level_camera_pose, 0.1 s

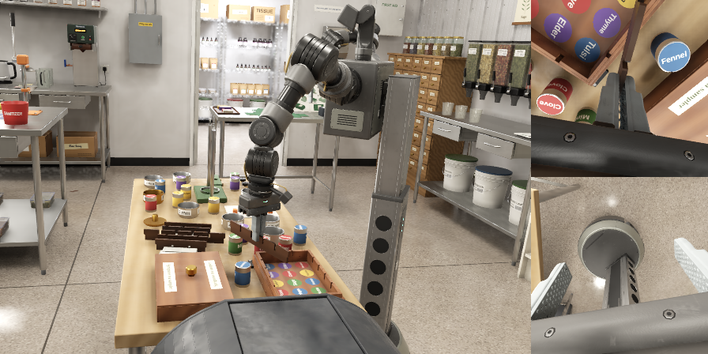R 274 243 2344, 0 100 0, 79 0 62, 110. L 8 508 1243, 0 100 0, -78 0 -63, 4. Base. Camera 625, 2 26 96, 100 -6 0
R569561836500600500579500562110 L502627561500600500422500437004 B500500500

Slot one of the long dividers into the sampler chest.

L512627557500600500413500451000
